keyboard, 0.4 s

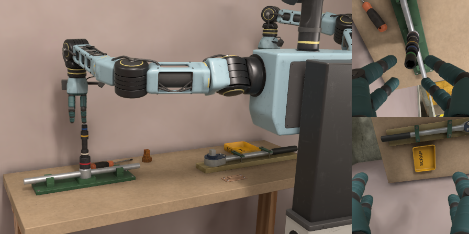R 383 202 1792, 0 100 0, -93 0 -36, 112, tips 19 -66 131, 19 66 131, -19 66 131, -19 -66 131. L -311 333 1396, -1 100 4, 19 4 -98, 37, tips 19 27 131, 19 -26 131, -19 -25 131, -19 24 131. Base. Camera 568, 1 23 97, 100 -3 0

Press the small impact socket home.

L> d4 f7 k1 x1
